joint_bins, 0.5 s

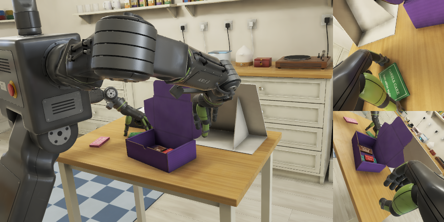R joints 57 112 -76 121 143 -44 -76, 302 -364 1022, 13 17 -98, 54 82 22, 26, tips 15 26 124, 21 67 126, 3 67 125, -12 68 121, -28 70 110. L joints 27 40 -35 87 64 -55 -30, 506 218 812, 3 -2 -100, -67 74 -3, 96, tips 15 12 123, 24 -104 125, 6 -105 125, -10 -40 66, -21 -39 59. Torso joints 473. Base. Camera -324 -918 1335, 64 71 -29, 72 -68 -8

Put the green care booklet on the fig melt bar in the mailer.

128 128 128 128 128 128 128 69 128 128 128 128 128 128 128 128 128 128 128 128 128 128 128 128 128 128 128 128 128 128 224 128 120 129 128 132 128 128 135 128 128 128 128 128 128 128 128 128 128 128
